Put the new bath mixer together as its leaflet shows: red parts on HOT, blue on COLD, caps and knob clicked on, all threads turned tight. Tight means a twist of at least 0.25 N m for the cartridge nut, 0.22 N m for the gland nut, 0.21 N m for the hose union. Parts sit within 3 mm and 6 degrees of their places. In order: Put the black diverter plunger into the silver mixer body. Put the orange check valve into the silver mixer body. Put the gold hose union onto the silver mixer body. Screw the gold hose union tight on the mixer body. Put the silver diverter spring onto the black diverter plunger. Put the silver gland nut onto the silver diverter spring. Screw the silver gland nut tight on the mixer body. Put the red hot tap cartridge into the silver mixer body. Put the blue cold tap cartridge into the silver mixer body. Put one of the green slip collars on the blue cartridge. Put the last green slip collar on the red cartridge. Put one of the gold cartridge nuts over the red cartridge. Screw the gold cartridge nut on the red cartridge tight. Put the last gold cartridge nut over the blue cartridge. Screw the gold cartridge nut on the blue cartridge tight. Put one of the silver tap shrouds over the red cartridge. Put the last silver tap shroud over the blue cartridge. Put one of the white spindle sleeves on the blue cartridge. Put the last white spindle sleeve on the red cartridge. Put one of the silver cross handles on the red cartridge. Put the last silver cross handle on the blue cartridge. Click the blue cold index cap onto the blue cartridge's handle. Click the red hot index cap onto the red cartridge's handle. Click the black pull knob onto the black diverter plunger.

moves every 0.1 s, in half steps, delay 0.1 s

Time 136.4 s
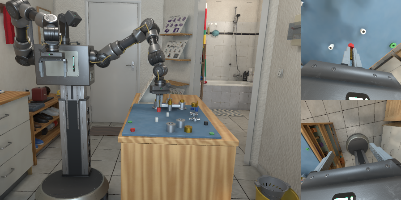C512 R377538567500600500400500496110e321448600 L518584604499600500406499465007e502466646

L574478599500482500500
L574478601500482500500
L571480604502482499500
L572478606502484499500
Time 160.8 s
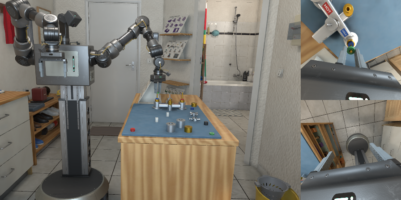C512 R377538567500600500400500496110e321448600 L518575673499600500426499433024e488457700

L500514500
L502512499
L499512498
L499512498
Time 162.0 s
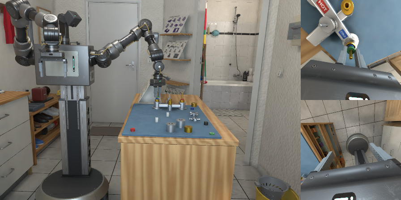C512 R377538567500600500400500496110e321448600 L517583672499600500426499433024e492462699

L500508500
hold
hold
L500500500
hold
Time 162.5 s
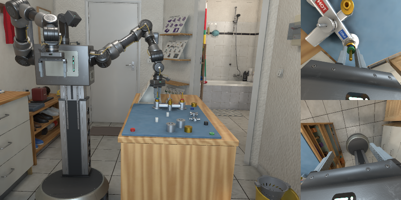C512 R376538567500600500400500496110e321448600 L517584672500600500426500433024e493463699

hold
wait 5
L500500500500500500511
hold
hold
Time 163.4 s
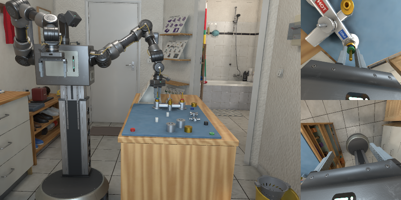C512 R377538567500600500400500496110e321448600 L518584672499600500426499433029e493463699

hold
L498498501
L498488501
L498474501
L500450500
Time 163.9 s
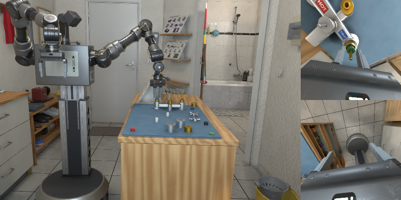C512 R377538567500600500400500496110e321448600 L517583672499600500426499433035e493462699

L500434500
L500432500
L498446501
L500468500
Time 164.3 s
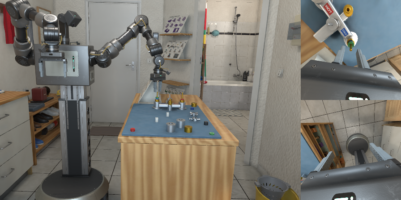C512 R376538567500600500400500496110e321448600 L517572673500600500426500433035e486455700

hold
hold
L500500500
hold
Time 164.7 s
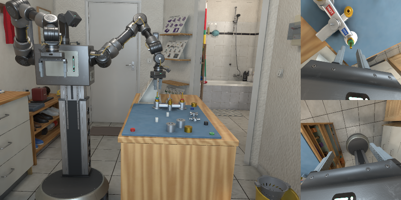C512 R377538567500600500400500496110e321448600 L518569673499600500426499433035e484452700

B502500501
B508500503
B516500507
B526500511
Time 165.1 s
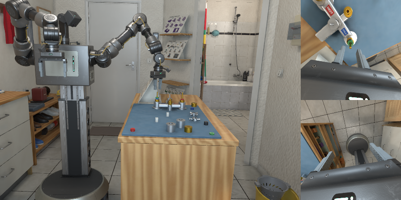C512 R377538566500600500400500496110e321448599 L518569672499600500426499433035e484452699

B536501516
B545501519
B552501521
L500500500 B558501523
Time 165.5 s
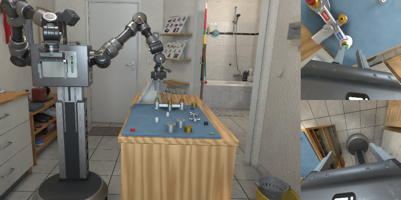C512 R383538551500600500400500492110e325448583 L519569663499600500429499430035e483452690

B565502527
B568502527
B572502527
B573502527
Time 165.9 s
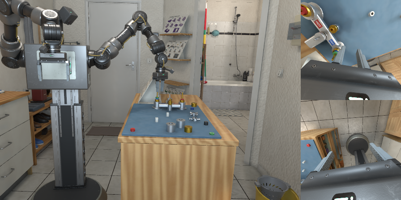C512 R394538526500600500401500484110e333448556 L521569648499600500434499425035e484452673

B573502528
B573502527
B571502527
R502500500 B566502525
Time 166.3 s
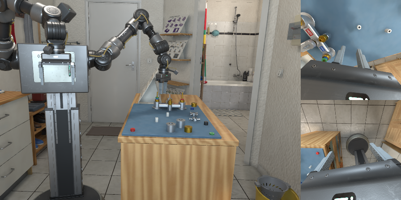C512 R409538499500600500403500476110e346448524 L526569631499600500441499420035e486452653

B561502523
B556501520
R498498504 B548501517
R496498504 L498500502 B541501515
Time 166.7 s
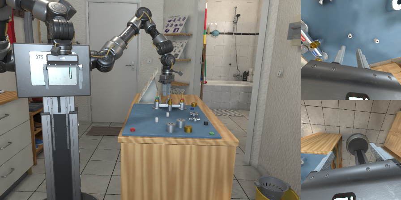C512 R422538478500600500404500470110e359448498 L530569618499600500446499416035e490452637

B531501513
L500500502 B521501507
B512500504
hold
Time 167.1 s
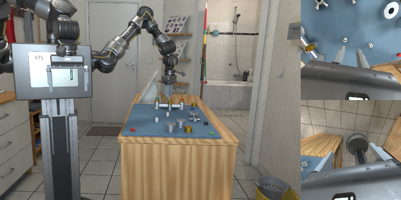C512 R430538469500600500406500467110e366448485 L533569611499600500449500414035e492452628

hold
hold
hold
L500500498
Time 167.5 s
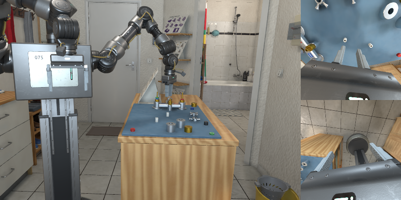C512 R429538469500600500406500467110e366448484 L533569612499600500449499414035e493452627

R500500498
hold
hold
L506502490500500500510
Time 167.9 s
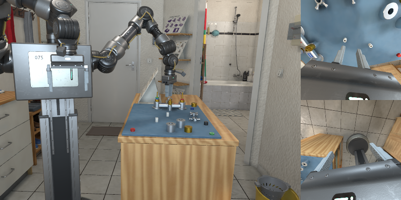C512 R430538469500600500406500467110e366448484 L533569611499600500449499414035e492452627

L516506476
L530512458
L542518444
L555522426
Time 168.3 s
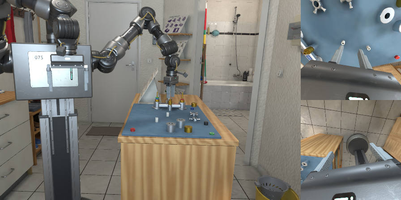C512 R430538469500600500406500467110e366448484 L537570607499600500449499414045e496453625

L563526414
L565528408
L567528406
L567528406
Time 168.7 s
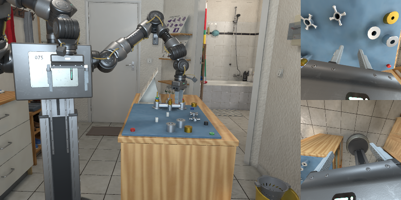C512 R430538469500600500406500467110e366448484 L548575591499600500449499414045e509460617

L567526408
L567528408
L569526408
L569528406
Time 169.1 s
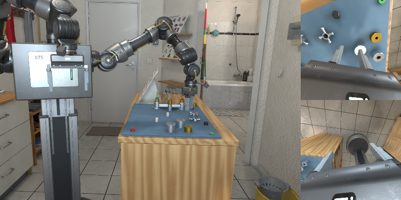C512 R430538469500600500406500467110e366448484 L561580573499600500449499414045e521469606

L567528408
L567528406
L567526410
L563524414
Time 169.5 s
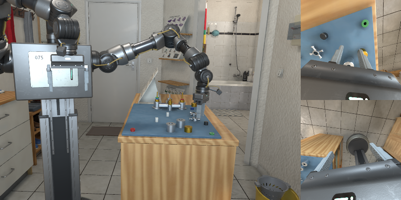C512 R430538469500600500406500467110e366448484 L573586556499600500449499414045e531480592

L555526424
L540530442
L526532460
L514526480
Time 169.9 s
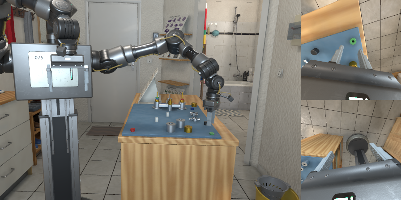C512 R430538469500600500406500467110e366448484 L583591543499600500449500414045e536488574

L506518490
hold
hold
L500500500
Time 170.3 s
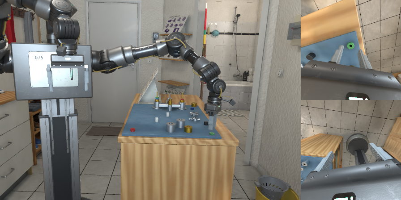C512 R430538469500600500406500467110e366448484 L584595541499600500449499414045e536492570

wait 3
L500512502
L502524502
L502534502
L502532498
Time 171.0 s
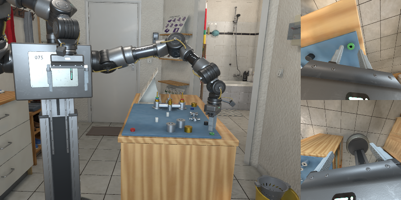C512 R429538469500600500406500467110e366448484 L584597541499600500449499414045e537493570

L500526498
L500516498
hold
hold
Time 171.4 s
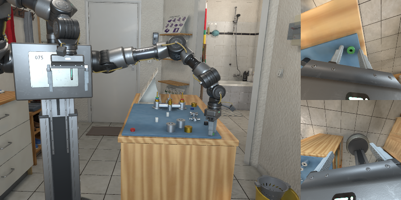C512 R430538469500600500406500467110e366448484 L585602541499600500449499414045e538496569

hold
L500500502500500500460
L500500502500500500460
L498500500500500500460
L498498500500500500460
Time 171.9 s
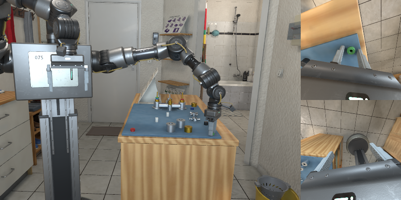C512 R430538469500600500406500467110e366448484 L585602541499600500449499414033e538497569

hold
hold
L500500500
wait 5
L498484502
L498468508
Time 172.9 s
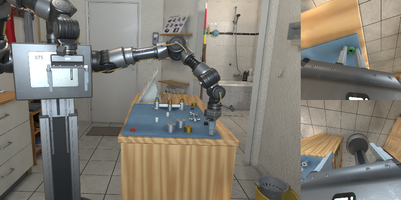C512 R430538469500600500406500467110e366448484 L585602541499600500449499414024e538497569

L496454526500496500500
L492450550500494500500
L485456582500490500500
L481464606500490500500
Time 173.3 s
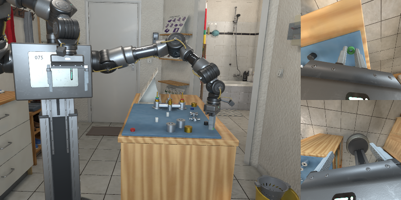C512 R430538469500600500406500467110e366448484 L584595545500600499450499413024e537492575

L477472620500488502500
L477472622502488502500e471464592
L477472622502486500500
L477468622502486500500
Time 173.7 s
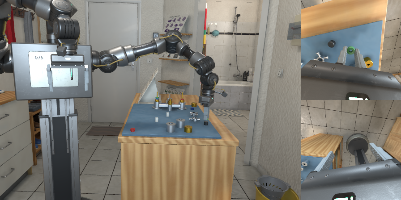C512 R430538469500600500406500467110e366448484 L581589566499600499457498410024e533487595

L477470622502486500500
L477470624502488502500
L479470624500488502500
L479470622500488500500
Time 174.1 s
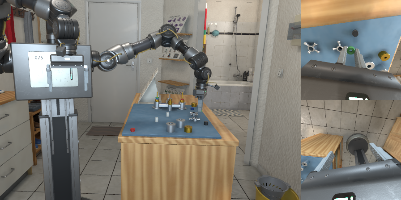C512 R429538469500600500406500467110e366448484 L577584586500600500464500407024e526478607

L479470620500486500500
L477470620502486500500
L477468620502486500500
L479470622502488500500
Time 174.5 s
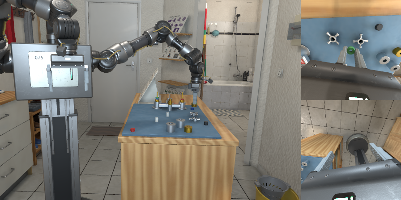C512 R430538469500600500406500467110e366448484 L573578612499600499473499404024e518472617

L479470622500488500500
L479470622500488500500
L479470620500486500500
L477470620500486500500
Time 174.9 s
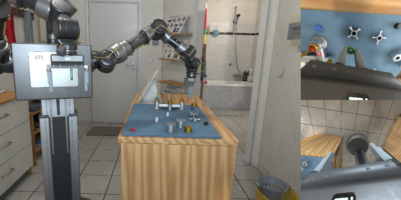C512 R430538469500600500406500467110e366448484 L569573635500600499481499402024e512470624

L477470620500486500500
L479470618502488500500
L481478606502490500500
L485488590502492500500
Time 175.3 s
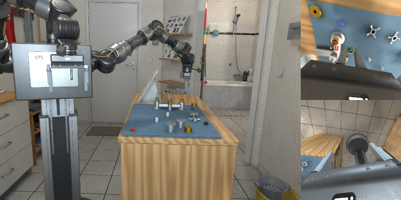C512 R430538469500600500406500467110e366448484 L565567658500600499490499400024e508471631

L490506562500492500500
L494520538
L496522516
L498514506502500500500
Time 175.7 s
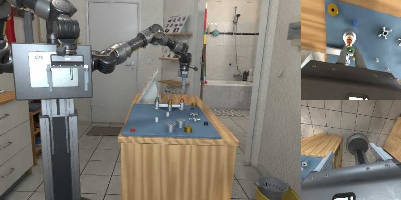C512 R430538469500600500406500467110e366448484 L563567671500600499495499400024e508476634

L498506500
hold
L500500500
hold
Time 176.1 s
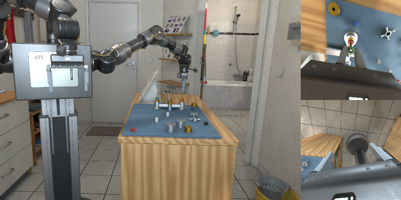C512 R430538469500600500406500467110e366448484 L563569672499600500495500400024e508477635

hold
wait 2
L498500500
L498504500
L498508500
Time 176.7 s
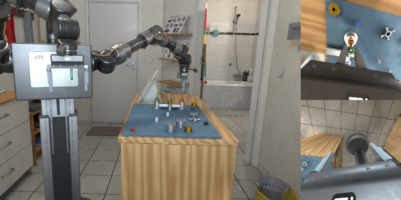C512 R430538469500600500406500467110e366448484 L563569672500600500495500400024e508477635

L498510498
L500512498
L500512498
L500512500
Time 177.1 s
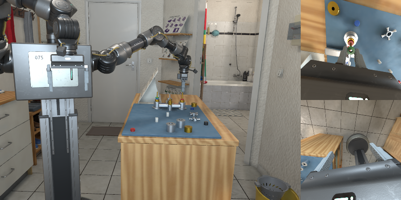C512 R430538469500600500406500467110e366448484 L563571672499600500495500400024e508478635

L498512500
L498512500
L500512500
L500512500
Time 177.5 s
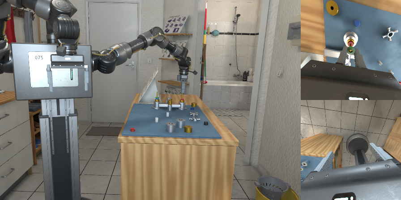C512 R430538469500600500406500467110e366448484 L563574672500600500495500400024e508479636

L500514500
L498514500
L498514500
L500512500
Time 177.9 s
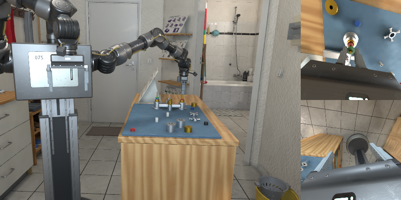C512 R430538469500600500406500467110e366448484 L563576672499600500495500400024e509481636

L500512500
L500512500
L498512500
L498512500
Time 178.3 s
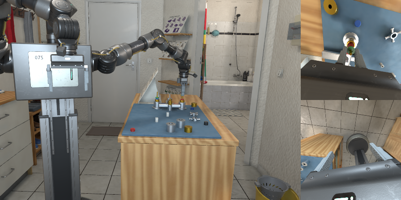C512 R430538469500600500406500467110e366448484 L563579672499600500495500400024e509483637

L498512500
L500512500
L500512500
L500512500
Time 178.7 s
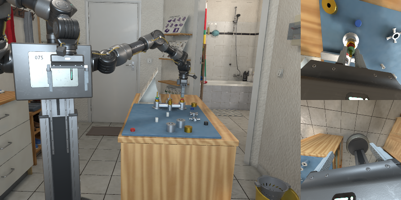C512 R430538469500600500406500467110e366448484 L563581672499600500495500400024e510484637

L500512500
L500512500
L500510500
hold
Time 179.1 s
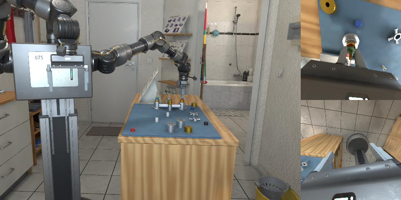C512 R430538469500600500406500467110e366448484 L563584672499600500495500400024e510486638

hold
L498502500500500500511
hold
hold
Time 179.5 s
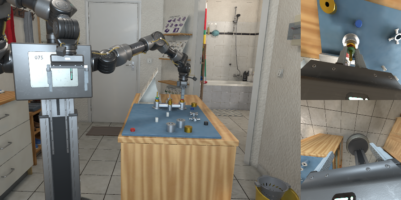C512 R430538469500600500406500467110e366448484 L563584672500600500495500400030e510486638

L500500500
L500498500
L500486500
L500470500
L500446500
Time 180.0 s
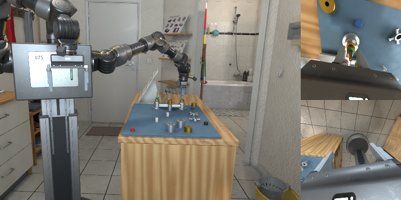C512 R430538469500600500406500467110e366448484 L563584672499600500495500400035e510486638

L500430498
L506430480500494500500
L512442460500486500500
L516468450500484500500
